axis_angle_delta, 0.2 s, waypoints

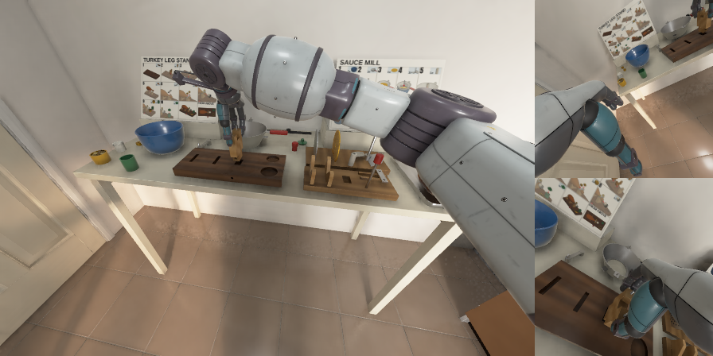R 849 116 146, -1 -1 -100, 98 -18 0, 67, tips 22 13 153, 34 100 155, 8 100 155. L 469 692 237, 0 0 -100, -100 0 0, 119, tips 21 14 152, 30 -130 154, 6 -130 154. Base. Head 0 36. Camera 266 2 393, 80 0 -60, 0 -100 0

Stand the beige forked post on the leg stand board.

right position: 0.0 -0.3 -0.4; rotation: 0.75 -0.66 0.08 0.5; gripper: 5.2; thumb: 0.1 1.7 -0.1; index: -0.1 -0.8 -0.1; middle: 0.0 -0.9 -0.2
left position: -0.1 -0.1 0.1; rotation: 0.44 -0.90 -0.03 0.1
base: 0.0 0.0 0.0
head: 0.1 0.0
